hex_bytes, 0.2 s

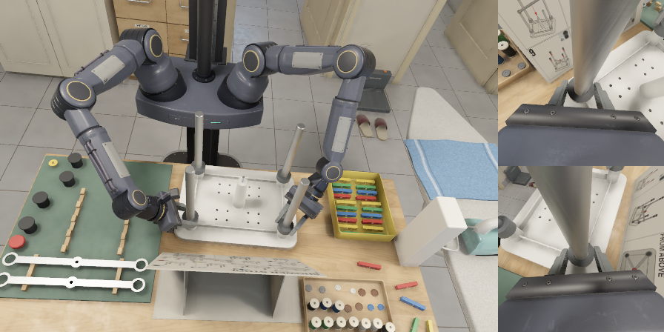R -60 983 542, 66 71 27, 38 0 -93, 49. L 242 984 532, -49 70 -52, -73 0 68, 49. Base. Camera 1061, 10 79 61, 99 -13 0

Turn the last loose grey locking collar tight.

7FE80380052B7FFACA9438007FD80151C800AC3969800800800
